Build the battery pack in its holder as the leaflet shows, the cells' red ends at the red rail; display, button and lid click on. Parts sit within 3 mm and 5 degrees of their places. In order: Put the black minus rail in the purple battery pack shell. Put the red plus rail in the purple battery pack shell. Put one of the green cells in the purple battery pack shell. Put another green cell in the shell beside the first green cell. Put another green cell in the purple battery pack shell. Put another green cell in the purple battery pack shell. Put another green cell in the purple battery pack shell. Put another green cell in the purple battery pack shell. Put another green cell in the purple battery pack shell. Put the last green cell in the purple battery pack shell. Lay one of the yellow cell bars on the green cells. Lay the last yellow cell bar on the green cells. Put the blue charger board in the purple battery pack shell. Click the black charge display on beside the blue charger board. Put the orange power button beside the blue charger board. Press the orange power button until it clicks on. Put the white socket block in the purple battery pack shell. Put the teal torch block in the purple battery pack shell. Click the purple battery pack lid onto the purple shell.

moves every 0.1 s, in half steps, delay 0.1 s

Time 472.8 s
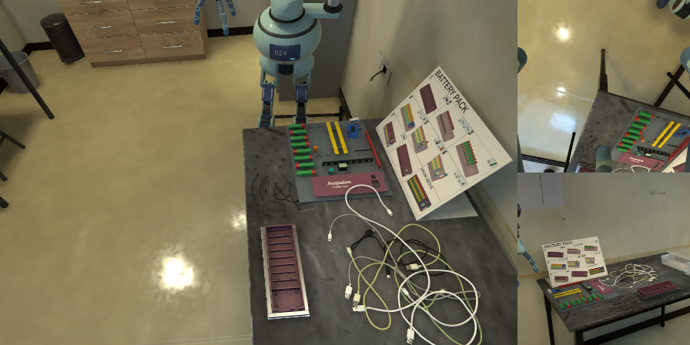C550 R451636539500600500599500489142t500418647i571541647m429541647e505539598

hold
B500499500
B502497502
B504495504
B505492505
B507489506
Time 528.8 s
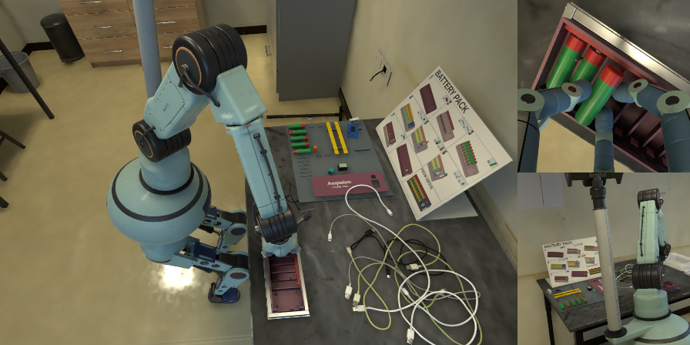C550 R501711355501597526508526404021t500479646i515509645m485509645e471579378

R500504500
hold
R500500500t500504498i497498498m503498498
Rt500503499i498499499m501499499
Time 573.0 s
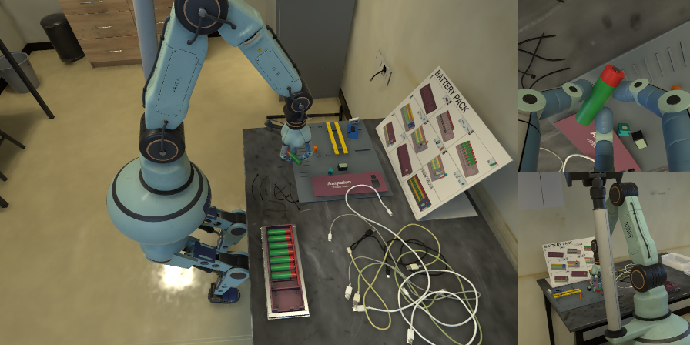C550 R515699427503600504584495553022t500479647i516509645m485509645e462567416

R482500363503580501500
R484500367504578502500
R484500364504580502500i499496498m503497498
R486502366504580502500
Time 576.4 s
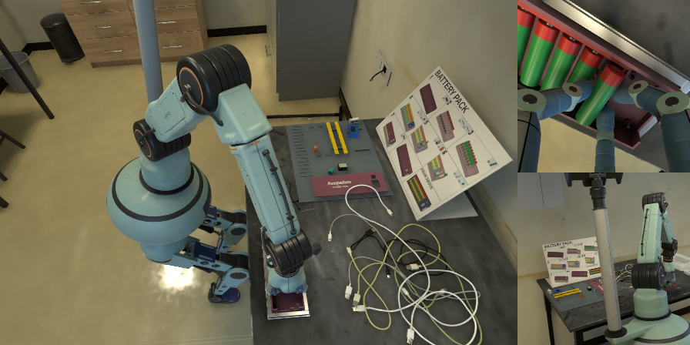C550 R503710328500600509507509401021t500479647i514510645m486510645e471583370

hold
Rt500498500
Rt500498500i502501500m498501500
Rt500498500
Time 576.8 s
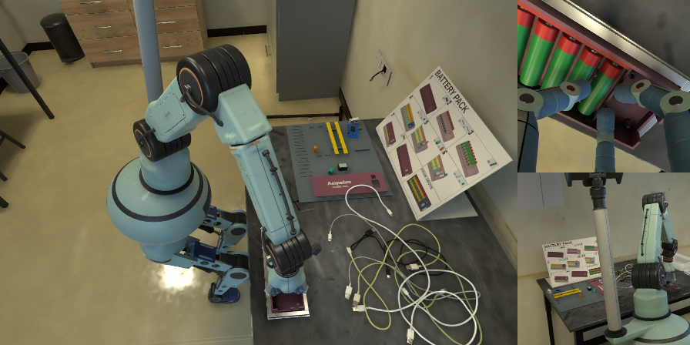C550 R503710327500600509507509401025t500477646i515511645m484511645e471583370

R500500500t500497500
R500496500i502501501m498501501
R500490500t500498501i501500501m499500501
R500480500i501500501m499500501
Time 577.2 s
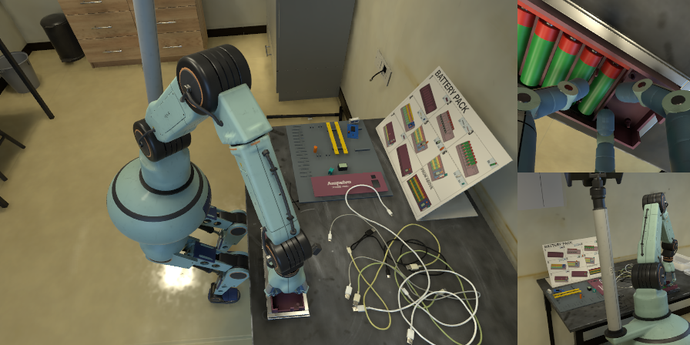C550 R503710328500600509507509401029t500475646i517512645m483512645e471582370

R503464508500498500500t500501500i502500501m498500501
R508444523500492500500i503500501m498500501
R518440548500484500500m498500501
R527456578499476498500m498500501
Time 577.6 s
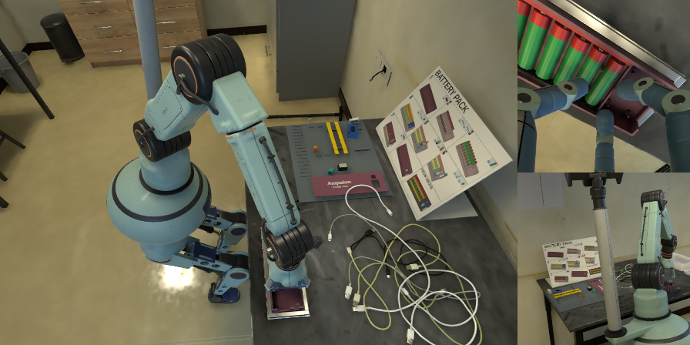C550 R504702330500600509510509401031t500475647i519512646m481512646e468578375

R538476602499468498500
R546490621499462498500m499500500
R548498627498460497500
R547500629499460496500
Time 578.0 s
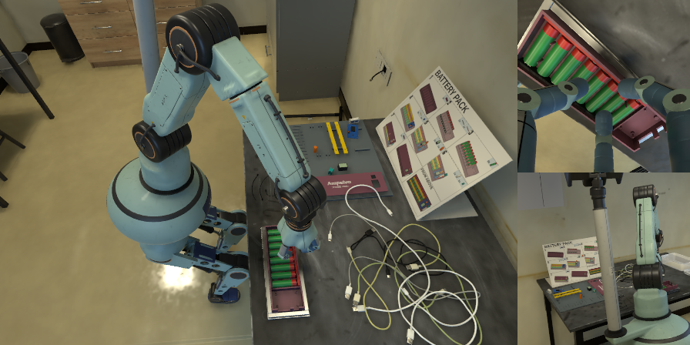C550 R511696350499600507532507406032t500475647i520512646m479512647e466572388

R546500628501458497500
R547500629501458497500
R547502629501460497500
R547502629501460497500
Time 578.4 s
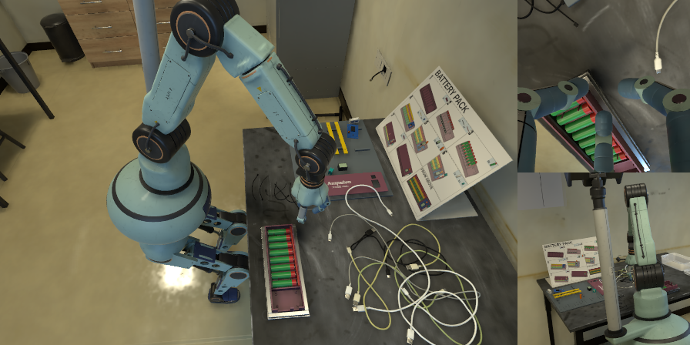C550 R521696378499600505560504420032t500475647i520512646m479512647e467570400

R548500627501460497500
R550500630501458497500
R549502628499458498500
R549502633499458498500
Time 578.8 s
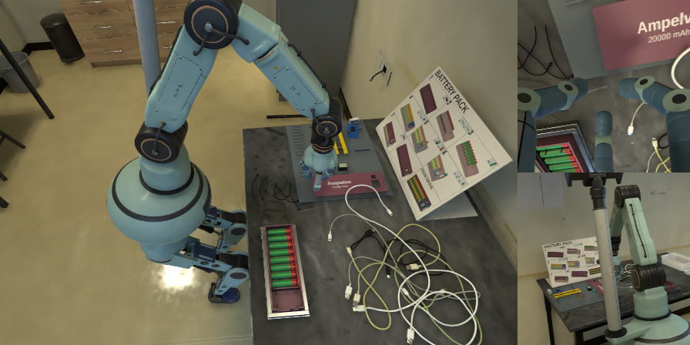C550 R531696406500600503581502442032t500475647i520512646m479512647e470572409

R549502628501460497500
R548502631501458497500
R548510631499458498500
R548526631500458500500
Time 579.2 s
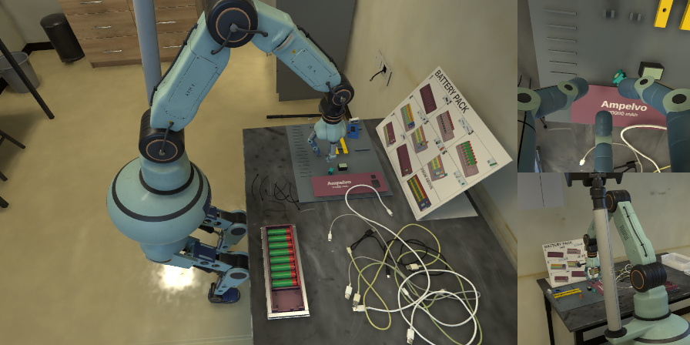C550 R543696438500600501596500473032t500475647i520512646m479512647e479579422

R548544624500460500500
R542556607499466498500
R531554583501474497500
R520540556502482499500
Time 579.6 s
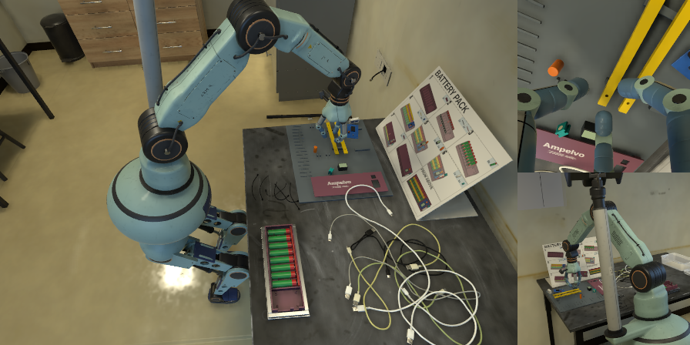C550 R551704461499600499600501498032t500475647i520512646m479512647e488590432

R513522530502490499500
R505510511
hold
hold
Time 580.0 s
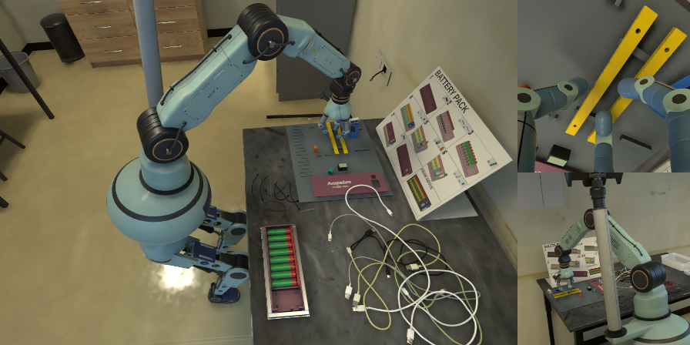C550 R554710469500600500600500507032t500475647i520512646m479512647e492596437

R502500499
R502506499
R500520500
R500526500
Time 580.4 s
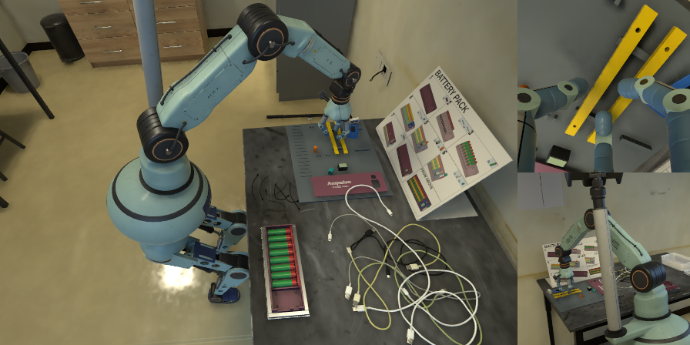C550 R554710469500600500600500507032t500475647i520512646m479512647e492596437

R500522500
R500514500
hold
hold
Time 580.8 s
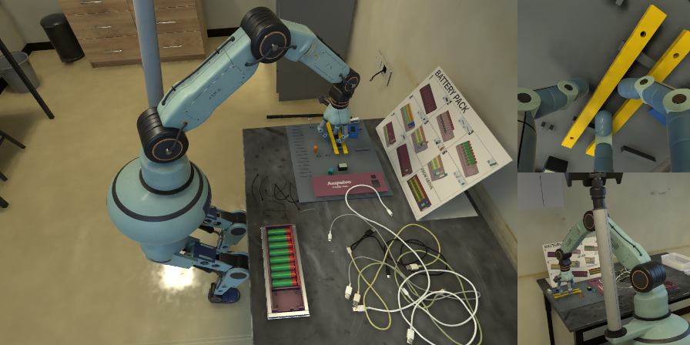C550 R554715469500600500600500507032t500475647i520512646m479512647e493599438

hold
Rt500505500i496498500m504498500
hold
Rt500505500i496498500m504497500
Rt500505500i496497500m504497500
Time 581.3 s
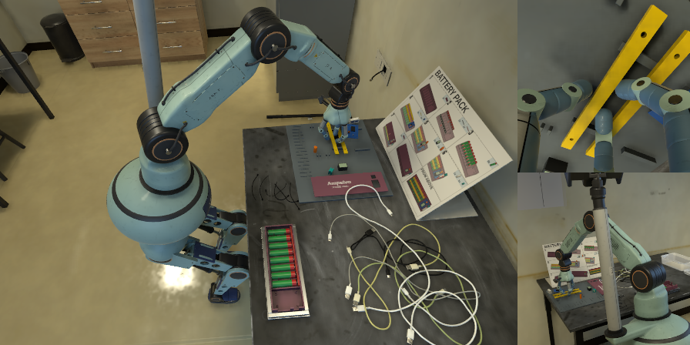C550 R554715469500600500600500507025t500480647i517510646m482511647e493599438

Rt500505500i496497500m504497500
Rt500503499i497498499m504498499
Rt500505497i494496496m507496496
R502498499m506496496
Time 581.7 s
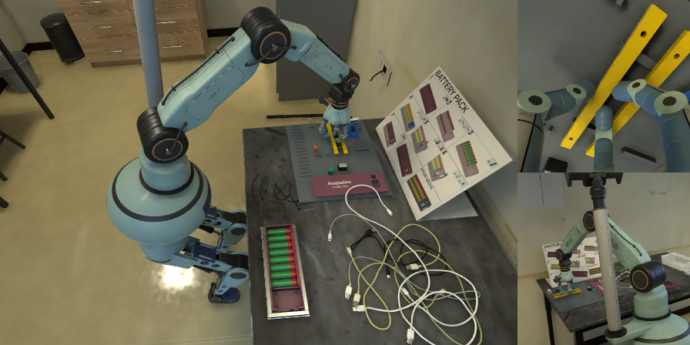C550 R554715469500600500600500507018t500483647i514509646m486509647e493599438

R502488499t500507498i495496498m505495498
R499472498t500507498i497496499m502496499
R494448487t500506498i496496499m504496498
R487434470i496496498
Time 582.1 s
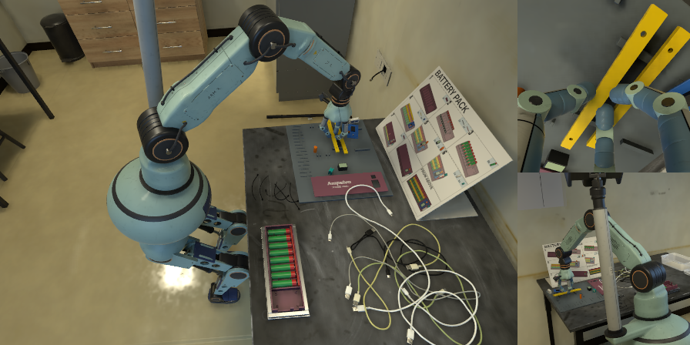C550 R554711469500600500600500507014t500483647i512508645m488508646e492597437

R477438443
R467458417500500500500
R457478392
R450492377500500500500
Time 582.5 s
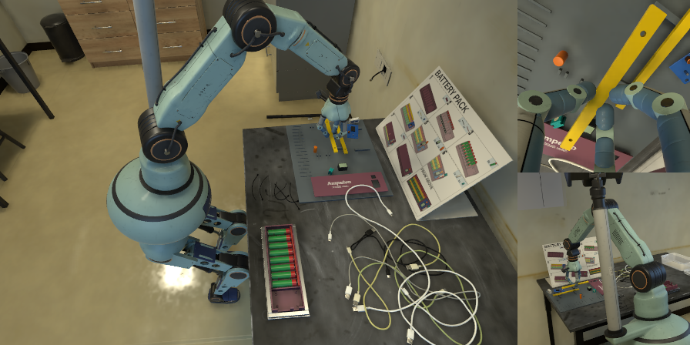C550 R549699454501600501600499507014t500483647i511508645m489508645e485586429

R447498372499500498500
R448500371499500498500
R450500373499500498500
R448500374499500498500
